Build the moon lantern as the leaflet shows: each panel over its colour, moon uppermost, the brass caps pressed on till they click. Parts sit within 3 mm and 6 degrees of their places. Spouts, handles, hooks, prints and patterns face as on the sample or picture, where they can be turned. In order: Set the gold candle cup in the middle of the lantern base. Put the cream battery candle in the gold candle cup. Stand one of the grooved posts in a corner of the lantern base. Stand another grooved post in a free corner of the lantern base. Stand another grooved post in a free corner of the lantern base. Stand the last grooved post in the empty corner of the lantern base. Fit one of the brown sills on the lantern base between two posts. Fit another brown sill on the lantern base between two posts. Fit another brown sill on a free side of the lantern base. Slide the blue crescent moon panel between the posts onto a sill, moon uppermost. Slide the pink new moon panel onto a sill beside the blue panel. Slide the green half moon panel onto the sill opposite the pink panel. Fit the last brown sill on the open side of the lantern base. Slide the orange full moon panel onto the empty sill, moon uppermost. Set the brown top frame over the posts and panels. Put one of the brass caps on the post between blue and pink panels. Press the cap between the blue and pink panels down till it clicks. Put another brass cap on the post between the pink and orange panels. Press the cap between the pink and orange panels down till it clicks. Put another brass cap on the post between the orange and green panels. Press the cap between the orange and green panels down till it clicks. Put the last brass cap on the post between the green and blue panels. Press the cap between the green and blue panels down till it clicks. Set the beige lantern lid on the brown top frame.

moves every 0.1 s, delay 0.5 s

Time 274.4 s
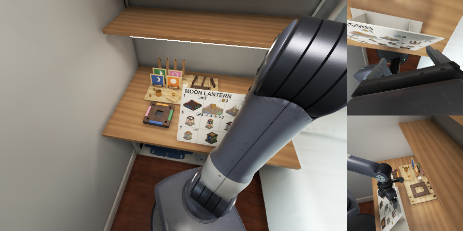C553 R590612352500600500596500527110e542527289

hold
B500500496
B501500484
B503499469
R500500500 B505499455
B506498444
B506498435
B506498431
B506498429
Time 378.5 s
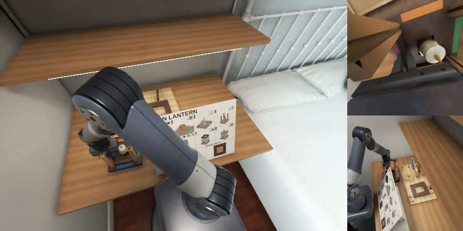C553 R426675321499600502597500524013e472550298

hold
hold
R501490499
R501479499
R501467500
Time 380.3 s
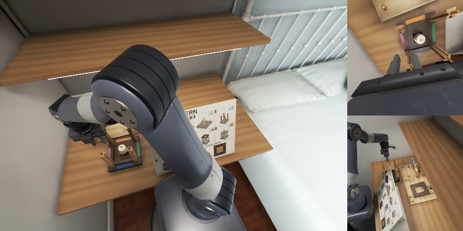C553 R423639322499600504597500526030e489536290

R519514536499500497500
R532516535498499494500
R540518531497498493500
R544519529497497492500
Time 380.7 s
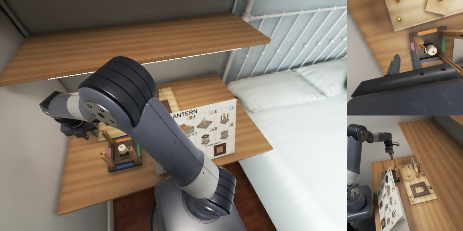C553 R411643332498600509595500531030e478544295

R545519528497497491500
R544518528497496491500
R542516526497496492500
R538514523497497492500
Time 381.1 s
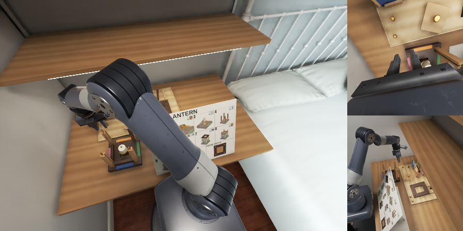C553 R417651348503600507595495532030e476550305

R528510516498497494500
R520507511499498496500
R510503505
R504500502
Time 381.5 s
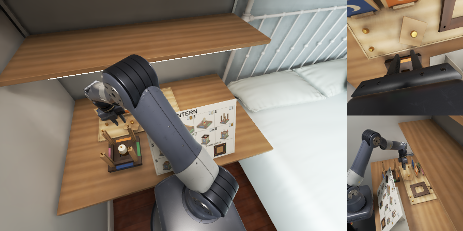C553 R436659361515599502592485537030e479553314

hold
hold
B500499500
B500490500
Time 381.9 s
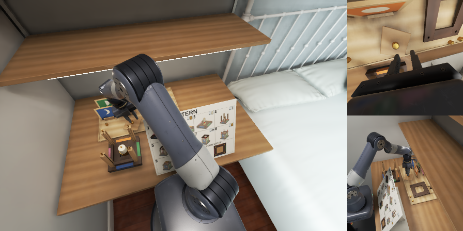C553 R447664368523597500589479541030e481556320

B500475500
R503499500 B500461500
B500456500
B501459500
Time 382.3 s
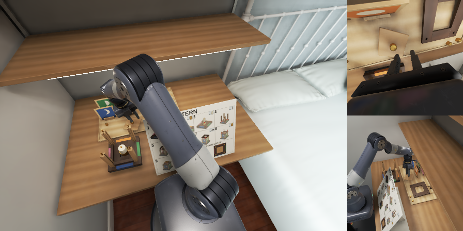C553 R449665369525597500588478541030e481556321

B501472500
B500488500
hold
hold
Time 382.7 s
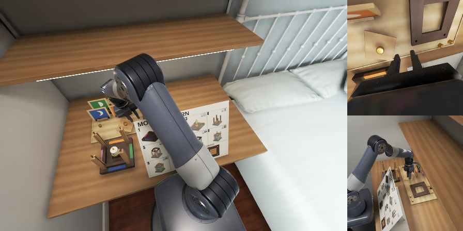C553 R450665369525597500588478541030e479556320

hold
hold
R499500507500501501500
R495502516500502502500
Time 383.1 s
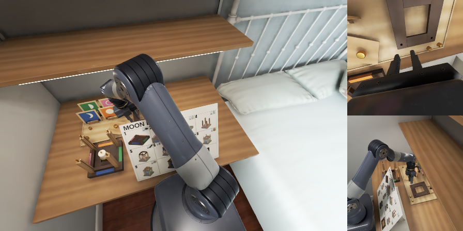C553 R449665369524597500588478541030e480557321

R492504525500504503500
R490505534500505505500
R491506541501506506500
R493506546501507506500
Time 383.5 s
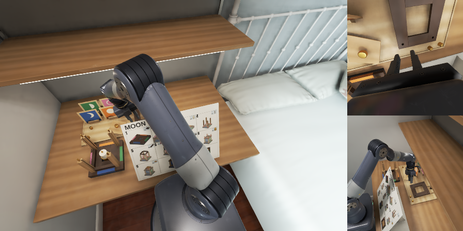C553 R449665369525597500588478541030e481557321

R499504547501508507500
R505502549501508507500
R512499548502508507500
R516498544502508506500
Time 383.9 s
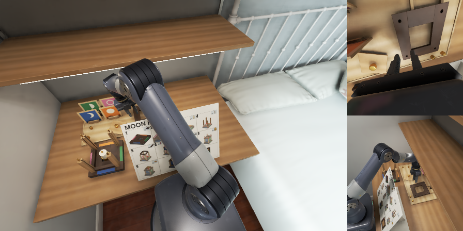C553 R445666380520598498591482537030e480563327

R519496540502507505500
R519496533502506505500
R516496523502505504500
R512497515501503502500
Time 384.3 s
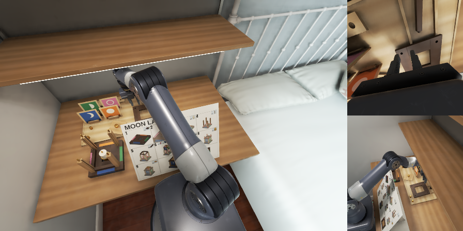C553 R445669403509600497597492524030e482576338

R506498507501501501500
R502500502
hold
hold
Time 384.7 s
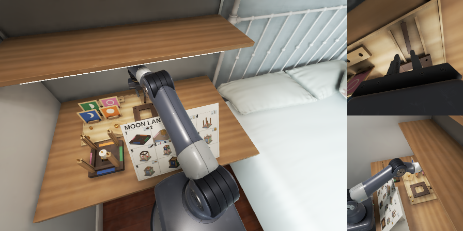C553 R452668418502600499599498515030e489585347

hold
hold
hold
R500498498
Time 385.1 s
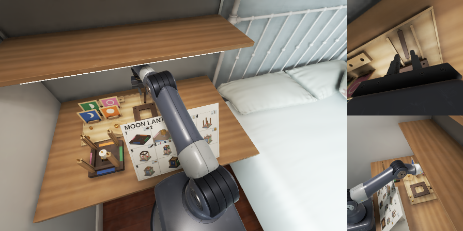C553 R455667422500600500599500512030e491587348

hold
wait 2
R502506501500501500500
R502514502
R502521501499501500500
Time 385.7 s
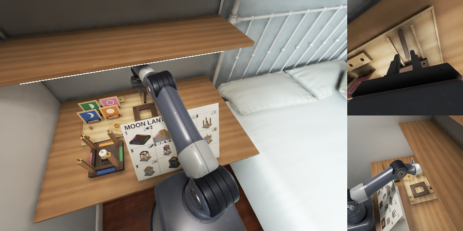C553 R454667422500600501599500512030e491587348

R501523500
R501520500
R501514500
R501507500
hold
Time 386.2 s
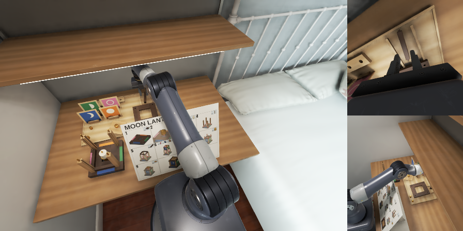C553 R455670423500600500599500511030e490589349

hold
R501498499500500500470
hold
R501499499
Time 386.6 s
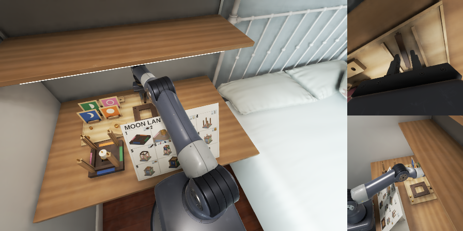C553 R455678423500600500599500511030e490595350

hold
hold
hold
hold
hold
